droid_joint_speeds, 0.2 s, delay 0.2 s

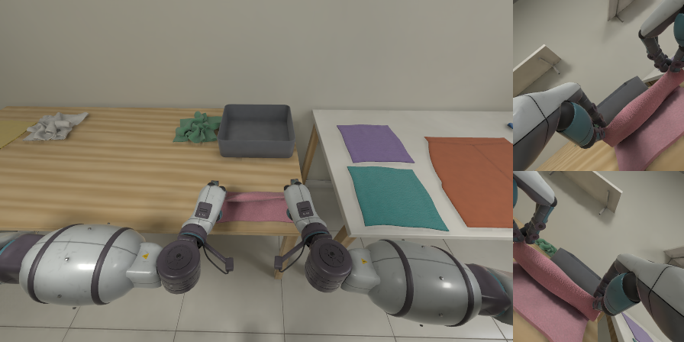R joints 59 54 -78 139 -38 -76 80, 562 -108 875, 68 -1 -73, 72 17 67, 0, tips 20 48 154, 25 67 155, 6 66 155. L joints 81 56 -102 140 -36 -83 91, 559 116 875, 68 0 -74, -72 18 -67, 0, tips 21 -46 153, 31 -64 155, 5 -61 153. Torso joints 442. Base. Head 0 49. Camera 212 0 1395, 66 0 -75, 0 -100 0

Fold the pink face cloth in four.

[-0.04, 0.00, -0.02, -0.02, -0.11, 0.01, 0.05, 1.00, 0.000, 0.000, 0.000, 0.000, 0.000, 0.000, 0.000, 0.000, 0.000, 0.02, -0.02, -0.07, -0.01, -0.05, -0.04, 0.02, 1.00, 0.000, 0.000, 0.000, 0.000, 0.000, 0.000, 0.000, 0.000, 0.000, -0.002, 0.000, 0.000, 0.00, 0.00, 0.00]
